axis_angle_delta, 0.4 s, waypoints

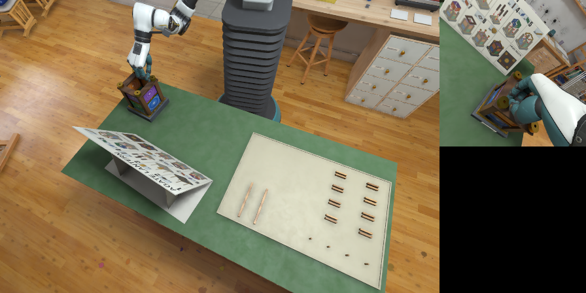R 496 -386 171, 0 -2 -100, 98 -20 1, 0, tips 17 51 116, 24 59 125, 5 49 121, -10 41 59, -22 41 53. Base. Camera 1091 93 823, -45 -14 -88, -23 97 -4

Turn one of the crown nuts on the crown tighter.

position: -0.3 0.5 0.0; rotation: 0.61 0.11 0.78 1.3; gripper: 4.8; thumb: -0.2 -3.9 0.8; index: 0.0 1.4 0.0; middle: 0.1 2.3 0.4; ring: 0.0 -0.1 0.7; little: 0.0 -0.2 0.5
base: 0.0 0.0 0.0
